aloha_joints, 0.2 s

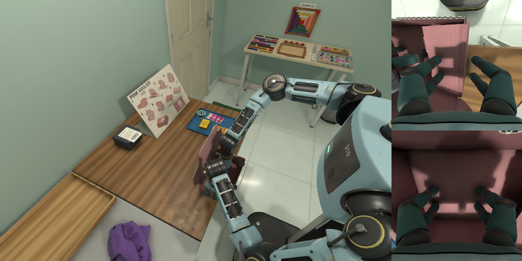R joints 81 18 -124 83 84 -52 -20, 439 -81 777, 0 0 -100, 0 100 0, 68, tips 18 -42 131, 19 43 131, -19 43 131, -19 -44 131. L joints 28 18 -46 93 40 -93 -45, 435 55 830, -1 -19 -98, 1 98 -19, 53, tips 19 34 131, 19 -35 131, -19 -34 130, -19 34 131. Torso joints 756. Base. Camera 343 461 1636, 29 -62 -72, -90 -43 0
[0.483, 0.306, -0.797, 1.622, 0.691, -1.619, -0.782, 0.47, 0.019, 0.034, 0.131, 0.019, -0.035, 0.131, -0.019, -0.034, 0.130, -0.019, 0.034, 0.131, 1.411, 0.311, -2.172, 1.456, 1.470, -0.908, -0.343, 0.61, 0.018, -0.042, 0.131, 0.019, 0.043, 0.131, -0.019, 0.043, 0.131, -0.019, -0.044, 0.131, 0.756, 0.000, 0.000, 0.000]

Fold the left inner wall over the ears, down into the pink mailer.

[0.551, 0.218, -0.915, 1.499, 0.562, -1.683, -0.718, 0.47, 0.019, 0.034, 0.131, 0.019, -0.035, 0.131, -0.019, -0.036, 0.131, -0.019, 0.034, 0.131, 1.393, 0.303, -2.178, 1.436, 1.463, -0.896, -0.342, 0.64, 0.018, -0.044, 0.132, 0.019, 0.045, 0.132, -0.019, 0.042, 0.131, -0.019, -0.043, 0.131, 0.755, 0.000, 0.000, 0.000]
